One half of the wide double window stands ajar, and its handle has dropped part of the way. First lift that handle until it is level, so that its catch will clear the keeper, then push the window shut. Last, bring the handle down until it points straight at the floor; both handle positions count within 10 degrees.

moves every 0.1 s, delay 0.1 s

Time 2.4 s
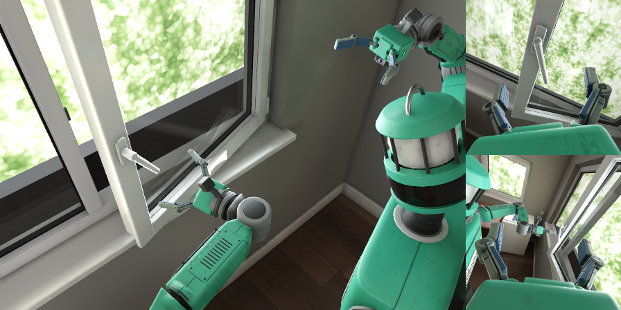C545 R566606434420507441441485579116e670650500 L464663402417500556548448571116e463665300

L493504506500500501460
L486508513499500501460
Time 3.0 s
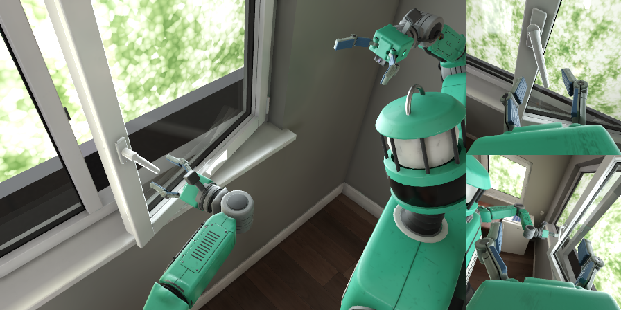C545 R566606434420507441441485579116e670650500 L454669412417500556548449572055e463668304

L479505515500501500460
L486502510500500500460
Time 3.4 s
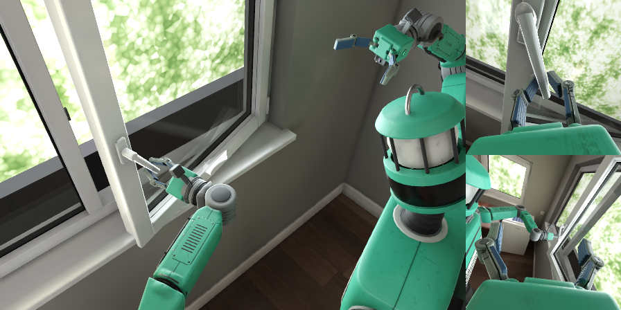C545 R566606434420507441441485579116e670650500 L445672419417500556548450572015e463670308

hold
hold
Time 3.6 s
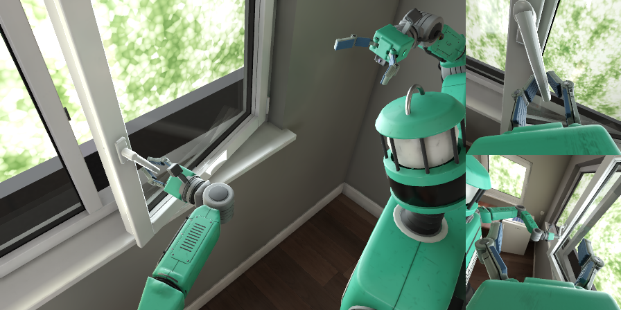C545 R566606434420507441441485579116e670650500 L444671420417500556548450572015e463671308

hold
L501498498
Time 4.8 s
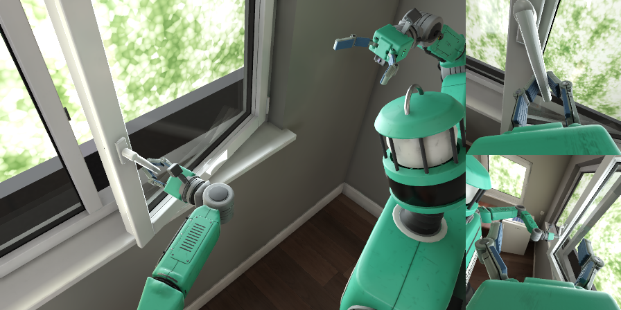C545 R566606435420507441441485579116e670650500 L444672419417500556548450572009e463671308

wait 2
L502494499503501498500
L504492501507501496500
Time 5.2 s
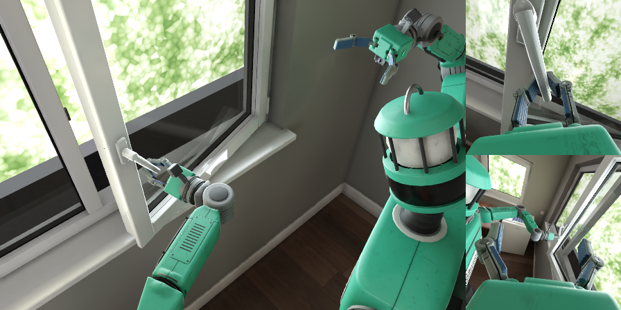C545 R566606435420507441441485579116e670650500 L444672419417500556548450572009e463671308

L506489505513500492500
L509485508519500489500
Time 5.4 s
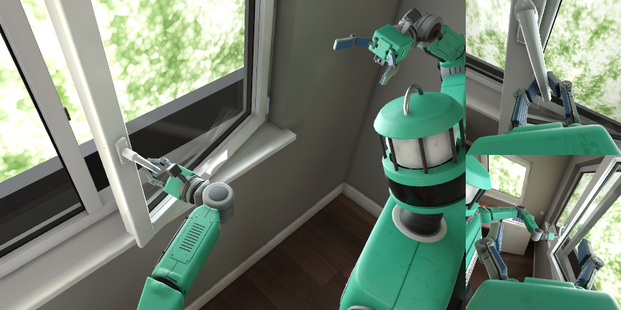C545 R565606434420507441441485579116e670650500 L445671420417501556547446570009e463671308

L510481510522500487500
L511479510524501486500
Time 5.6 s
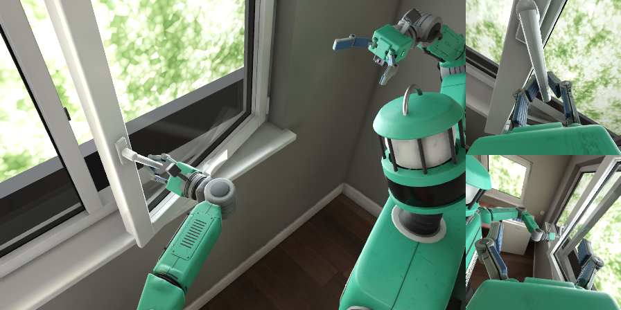C545 R565606434420507441441485579116e670650500 L446670422417501556541433562009e463672311

L510474509525501486500
L509474507524500485500
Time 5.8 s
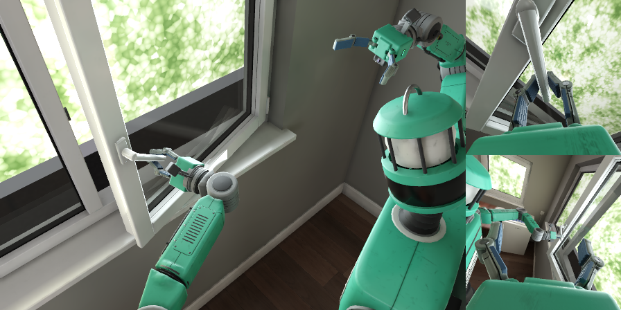C545 R565606434420507441441485579116e670650500 L448667424417501556533420551009e463674314

L507474505524500485500
L506474502523500487500
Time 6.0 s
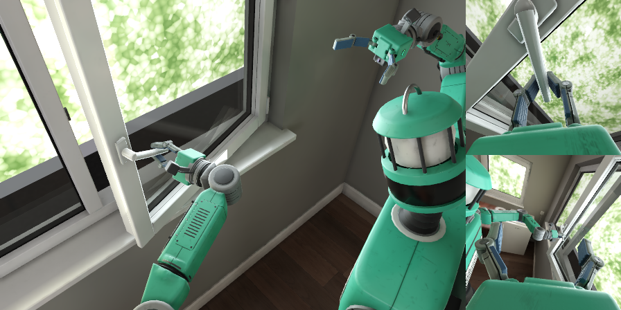C545 R565606435420507441441485579116e670650500 L449663427417502556523410536009e464676317

L505475500523500487500
L504475499522500488500e503514513
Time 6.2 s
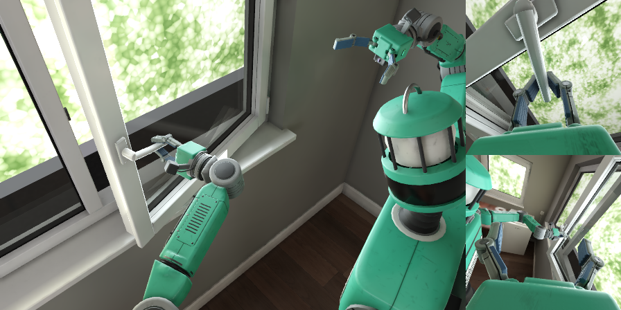C545 R566606435420507441441485579116e671650500 L450659428417501556513403521009e464678320

L503478498518500490500e504518514
L502482497513500493500e504519512
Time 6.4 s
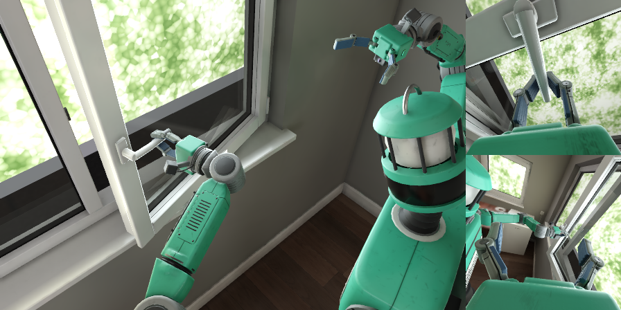C545 R566606435420507441441485579116e670650500 L450655428417501556504400507009e465680322

L501485496510500496500e503512508
L500489496506500498500e501505503
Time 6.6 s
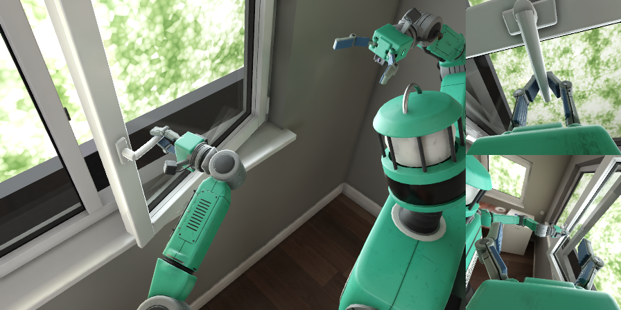C545 R565606435420507441441485579116e670650500 L450653428418501557498400499009e466684325

L496489499505501498500e500501501
L490489502504502499500e501500503
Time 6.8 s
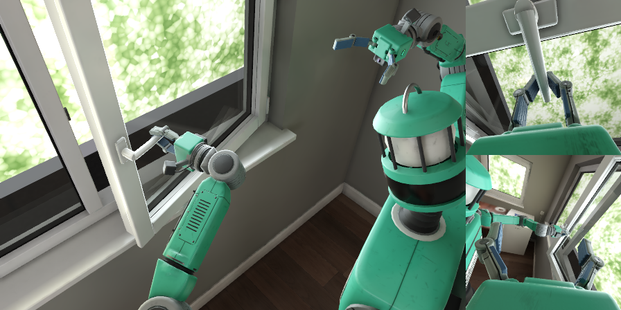C545 R565606435420507441441485579116e670650500 L450653429418501557498400499009e466686325

L482490508503503500500e500501500
L475491513502505501500e500498501
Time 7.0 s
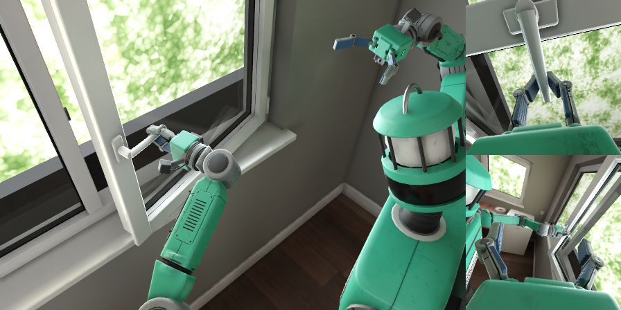C545 R565606435420507441441485579116e670650500 L447653430419501559497400498009e466686325

L468492519501507501500e500496502
L465493523500507502500
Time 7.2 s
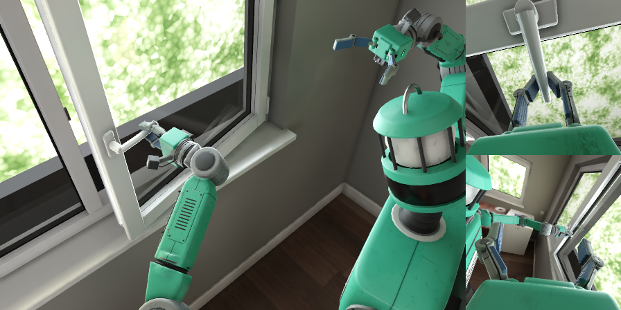C545 R565606434420507441441485579116e670650500 L440653435422501563498400499009e466686324

L465493525500507502500
L469494523500507501500
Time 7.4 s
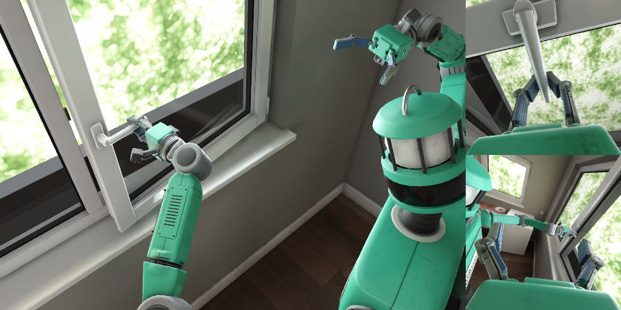C545 R565606434420507441441485579116e670650500 L432653441426500567499400500008e466685325

L477494518500506501500
L484494512500504501500
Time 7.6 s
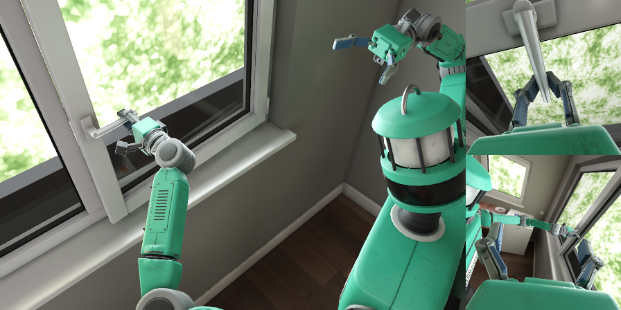C545 R565606435420507441441485579116e670650500 L425653448430500571500400500008e467683328

L490494506500503501500
L494493503500502501500
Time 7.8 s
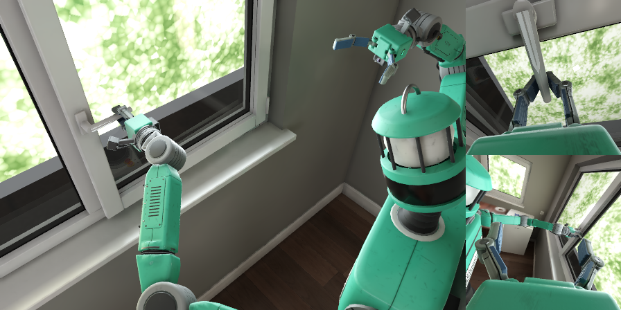C545 R565606435420507441441485579116e670650500 L421653451432500574500400500008e467682330

L495493502
L495493502500501500500
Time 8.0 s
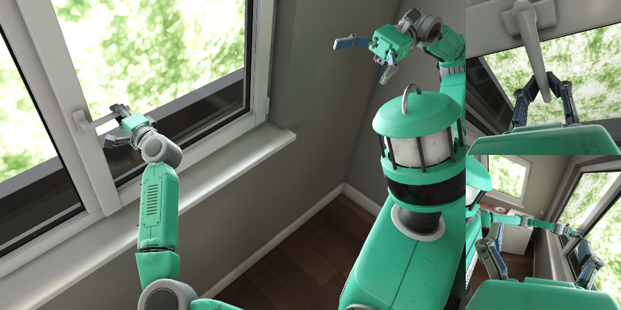C545 R566606435420507441441485579116e670650500 L420653452433500575500400500008e468681332

L495493502501501500500
L496493501501501501500
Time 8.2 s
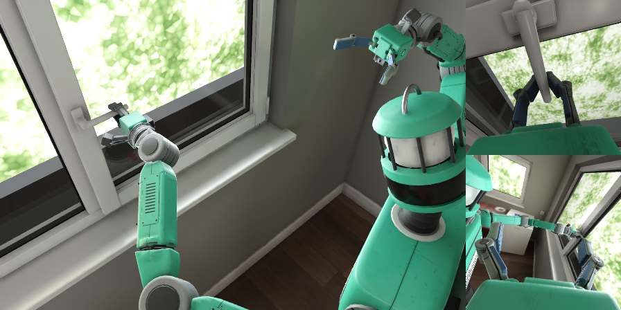C545 R565606435420507441441485579116e670650500 L418653454434500575500400500008e468681333

L497493500501501500500
L496493501500501500500
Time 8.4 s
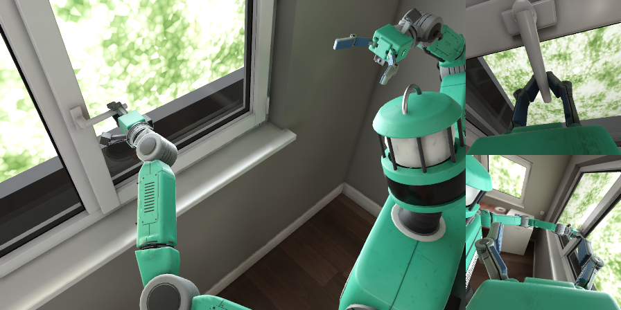C545 R566606434420507441441485579116e670650500 L418653455435500576500400500007e468681334

hold
hold
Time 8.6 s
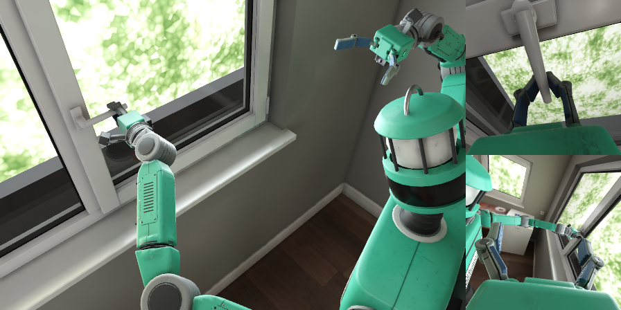C545 R566606434420507441441485579116e670650500 L417653455436500577500400500007e468680334

hold
hold
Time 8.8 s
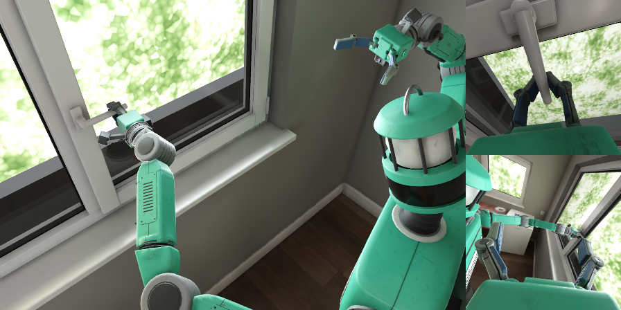C545 R566606434420507441441485579116e670650500 L417653455436500576500400500005e469680334

L498496499498500504500
L498500499495499507500
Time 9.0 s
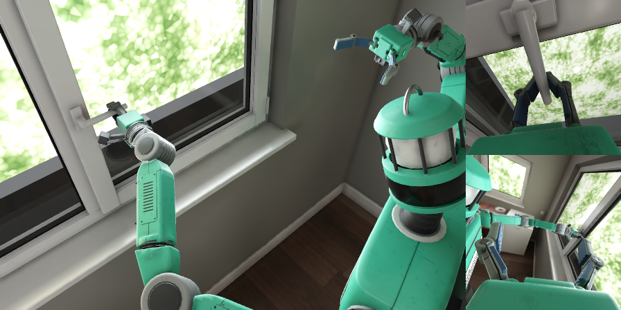C545 R566606434420507441441485579116e670650500 L417653455436500576500400500005e469680334

L497507499489499513500
L496515498483500518500
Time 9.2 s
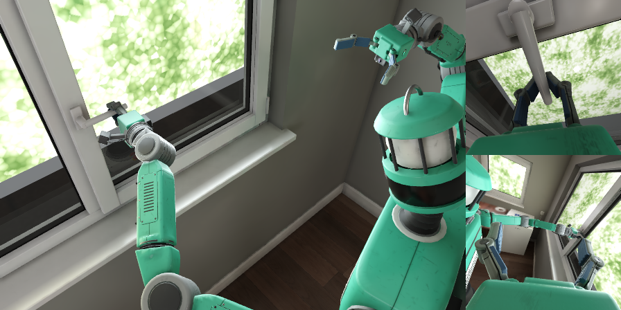C545 R566606434420507441441485579116e670650500 L417653455435499576505400502006e469680334

L494524496478500523500
L491530493476499525500
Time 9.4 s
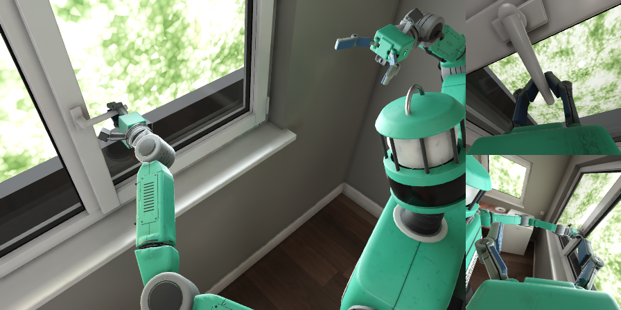C545 R566606434420507441441485579116e670650500 L417654455436498577518403513008e468679334

L487531490475499527500
L484530487474498527500
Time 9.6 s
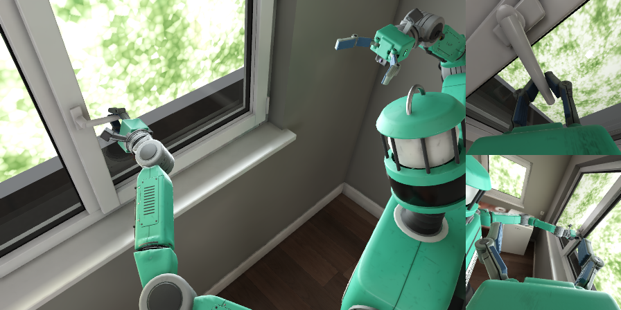C545 R566606435420507441441485579116e670650500 L416659455436498577535410527008e467678331

L481528483474498527500
L479524480475498526500
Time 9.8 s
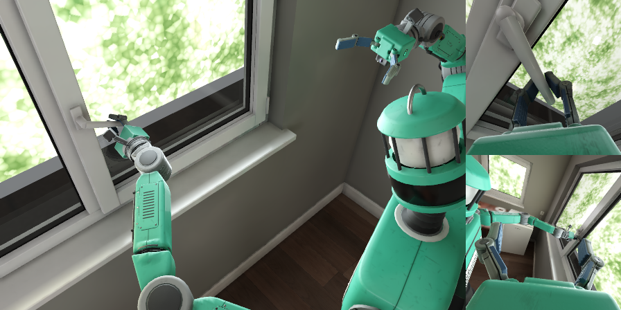C545 R567606435420507441441485579116e670650500 L415664453436498577552424540008e467677329

L477521477475497526500
L476517474476497526500
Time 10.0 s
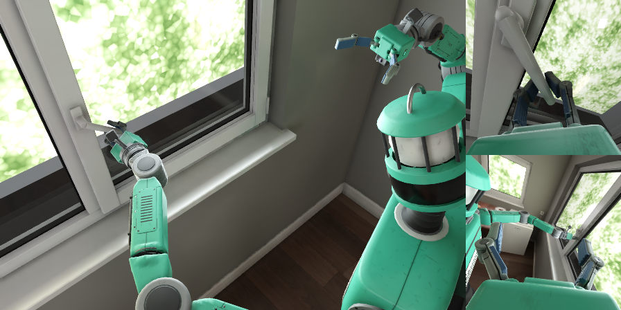C545 R567606435420507441441485579116e670649500 L412668451437498577564442551008e466675326

L475512473477497525500
L475508473479497523500
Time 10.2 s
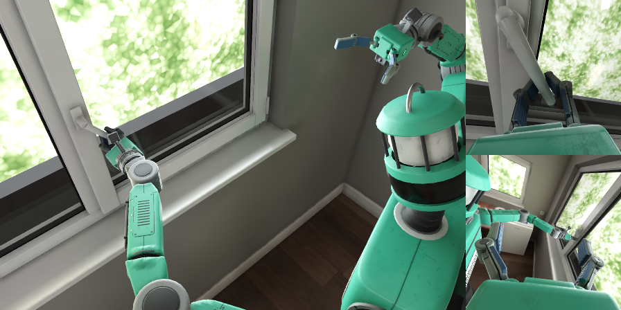C545 R566606435420507441441485579116e670649500 L409671449436499577572463559008e465673323

L478503475483498520500
L481499477486498515500
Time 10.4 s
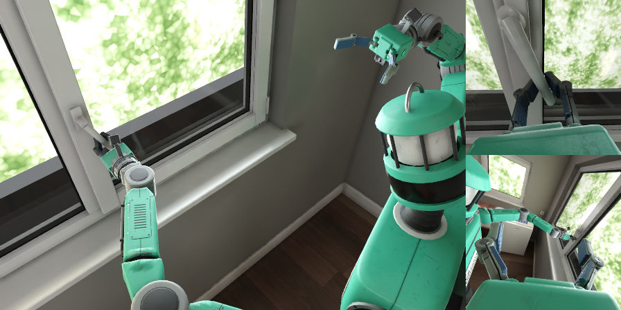C545 R566606435420507441441485579116e670649500 L406673446436499577576482563007e465671321

L485497481490498511500
L488495483493498508500
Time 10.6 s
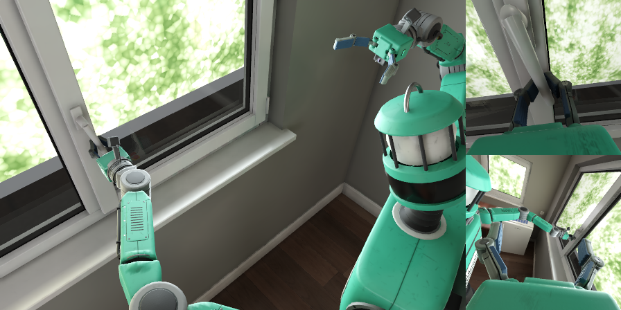C545 R566606435420507441441485579116e669649499 L404674444436500577577494564006e465669320

L490495485
L492494487497498504500
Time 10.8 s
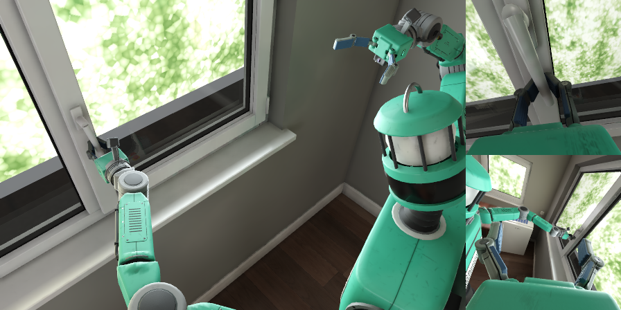C545 R566606435420507441441485579116e670649499 L403674443436500577577499564005e465668319

L492494488497498504500
L492494488496499504500
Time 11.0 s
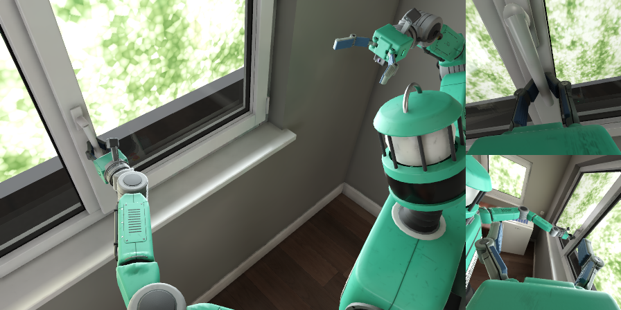C545 R566606435420507441441485579116e670649499 L402674443436500577577500564005e465668319

hold
L493494489497498504500
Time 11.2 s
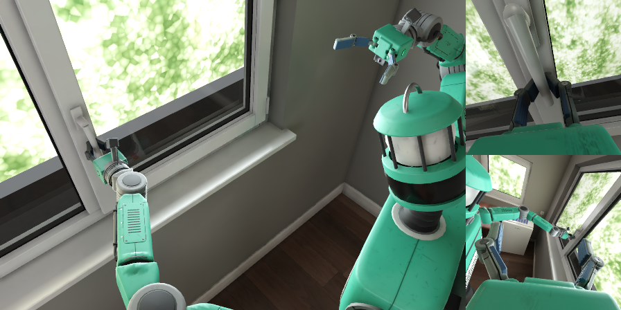C545 R566606435420507441441485579116e670649499 L402674442436500577577502564005e465668319

L493494489497498504500
L493498489497498503535
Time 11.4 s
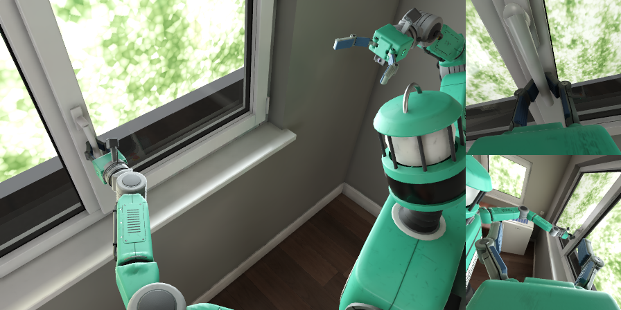C545 R566606435420507441441485579116e670649499 L402674442436500577577503564004e465667318

L495498490499498502500
L496498491500498500500
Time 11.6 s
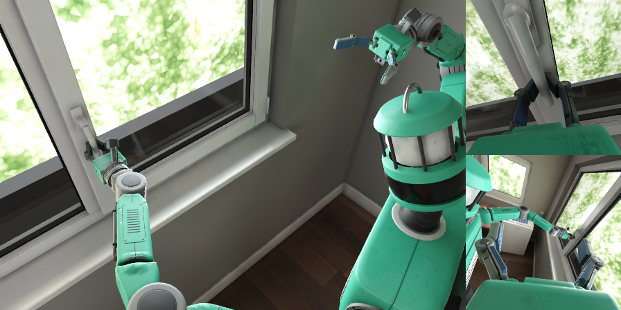C545 R566606435420507441441485579116e670649500 L401674442436500577577504564004e465667319

L496498492500499500500
L497499492
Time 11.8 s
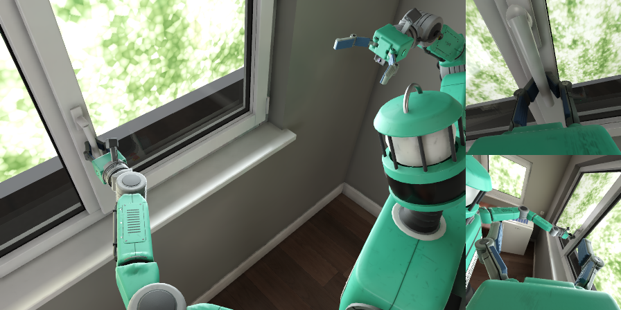C545 R566606435420507441441485579116e670649500 L401673441435499576576502565015e465668319

hold
hold
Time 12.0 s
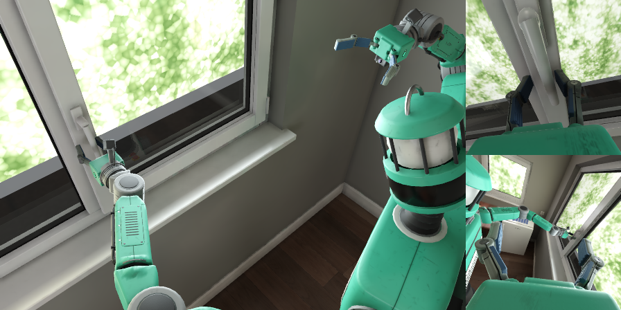C545 R566606433420507441441485579116e670649500 L400673439435499576576503565041e465667318

hold
hold
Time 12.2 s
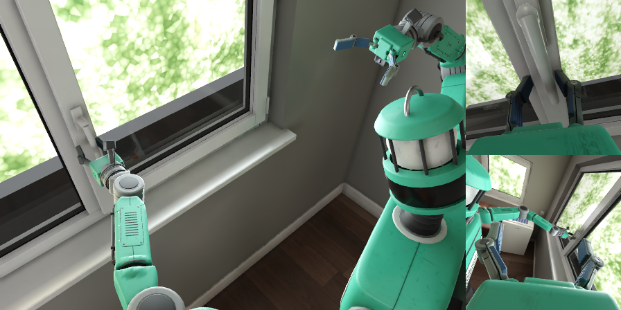C545 R566606434420507441441485579116e670650500 L400674440435499576576503565041e465667318

hold
hold
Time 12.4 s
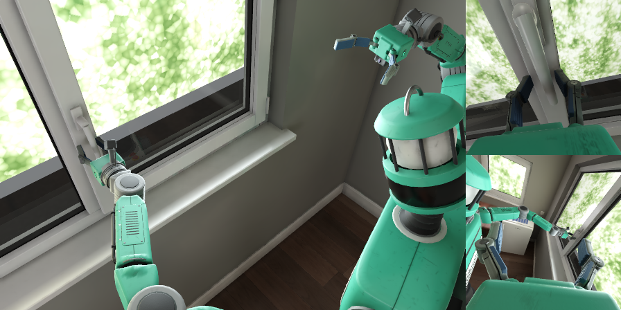C545 R566606434420507441441485579116e670650500 L400674440435500576576504565041e465667319

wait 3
L500499498
hold
L500499498
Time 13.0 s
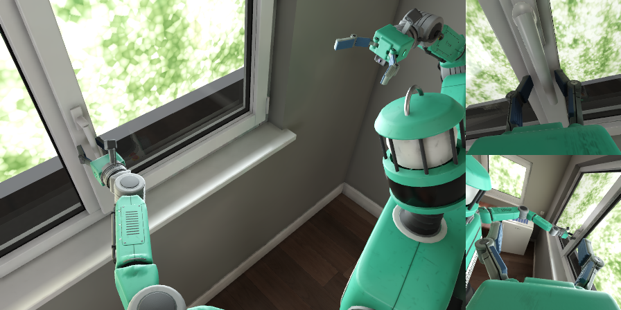C545 R566606434420507441441485579116e670650500 L400674440435500576576504565041e465667319

hold
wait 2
L505498492500500500540
